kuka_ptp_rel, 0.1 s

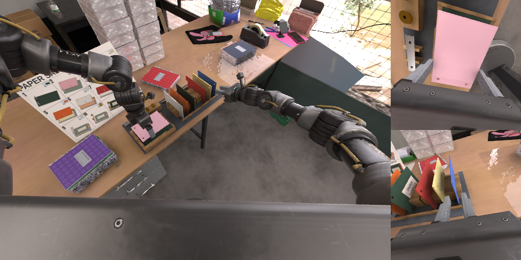R joints 57 27 -80 63 -9 2 63, 742 -114 836, 65 63 -42, 70 -71 0, 26. L joints 97 29 -125 107 -58 -3 -60, 484 235 845, 0 0 -100, -71 -70 0, 100. Torso joints 745. Base. Camera 119 1 1426, 52 1 -85, 2 -100 0

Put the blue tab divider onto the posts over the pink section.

R: PTP_REL {A1 0.26, A2 -0.87, A3 -0.03, A4 -1.27, A5 -0.11, A6 0.37, A7 -0.03}
L: PTP_REL {A1 -0.22, A2 -0.06, A3 -0.06, A4 -0.21, A5 0.12, A6 -0.11, A7 -0.13}
L: GRIP(89.9)
